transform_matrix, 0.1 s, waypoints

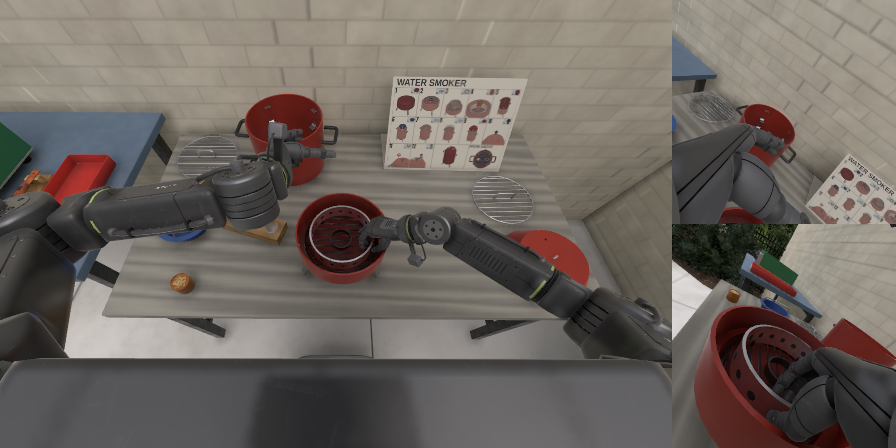R 429 -85 126, -6 22 -97, 50 85 16, 15, tips 13 25 104, 20 53 105, 5 52 105, -8 34 56, -18 33 50. L 501 44 404, 56 -74 -37, -72 -65 22, 81, tips 13 11 103, 20 -89 104, 5 -89 105, -8 -33 56, -18 -33 50. Base. Head 0 59. Camera 122 2 754, 51 0 -86, 0 -100 0
right matrix: -0.865 0.498 -0.059 0.429 0.475 0.852 0.221 -0.085 0.160 0.163 -0.974 0.126; gripper: 0.015; thumb: 0.013 0.025 0.104; index: 0.020 0.053 0.105; middle: 0.005 0.052 0.105; ring: -0.008 0.034 0.056; little: -0.018 0.033 0.050
left matrix: 0.406 -0.723 0.558 0.501 -0.142 -0.654 -0.744 0.044 0.903 0.223 -0.368 0.404; gripper: 0.081; thumb: 0.013 0.011 0.103; index: 0.020 -0.089 0.104; middle: 0.005 -0.089 0.105; ring: -0.008 -0.033 0.056; little: -0.018 -0.033 0.050
base: 0.000 0.000 0.000
head: 0.002 1.030

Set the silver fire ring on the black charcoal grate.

right matrix: -0.866 0.497 -0.056 0.428 0.474 0.851 0.225 -0.088 0.160 0.168 -0.973 0.126; gripper: 0.022; thumb: 0.012 0.018 0.105; index: 0.020 0.054 0.105; ring: -0.009 0.034 0.055
left matrix: 0.403 -0.723 0.560 0.507 -0.148 -0.656 -0.740 0.045 0.903 0.215 -0.372 0.396; thumb: 0.013 0.010 0.103; index: 0.019 -0.089 0.104; middle: 0.006 -0.089 0.105
head: -0.001 1.031
